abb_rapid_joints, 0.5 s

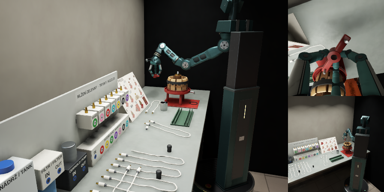R joints -38 54 73 33 -102 137, 492 388 213, 0 -2 -100, 8 -100 2, 27, tips 0 -29 152, 17 10 152, -15 9 151. Torso joints 701. Base. Camera -1371 1285 637, 88 -37 -29, -39 -92 -1
MoveAbsJ [-37.6,54.4,72.8,32.6,-101.6,137.2], vmax, fine, tool0;
g_MoveTo 27.4;
Set_thumb [0.0,-29.3,151.8];
Set_index [16.8,9.7,151.5];
Set_middle [-15.0,8.7,151.2];
Set_torso [700.7];
Set_base [0.0,0.0,0.0];

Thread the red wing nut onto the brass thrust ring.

MoveAbsJ [-45.5,73.4,54.1,39.7,-108.3,127.6], vmax, fine, tool0;
g_MoveTo 12.4;
Set_thumb [0.0,-2.6,139.0];
Set_index [-12.2,-9.3,130.5];
Set_middle [12.0,-7.4,132.2];
